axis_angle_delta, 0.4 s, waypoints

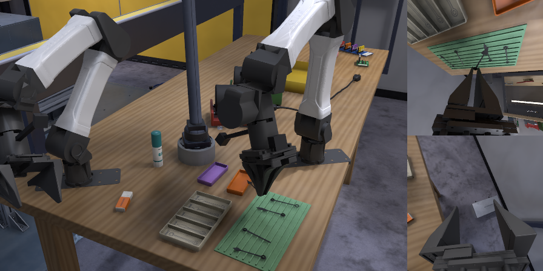R 299 -326 122, 70 22 -67, 60 -69 40, 75. L 268 98 69, 43 12 -89, -36 93 -4, 9. Camera 915 -124 557, -87 14 -47, 16 99 -1

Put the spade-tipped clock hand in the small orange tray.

left position: -7.1 -2.1 -0.6; rotation: 0.04 -0.03 -1.00 27.2; gripper: 0.8
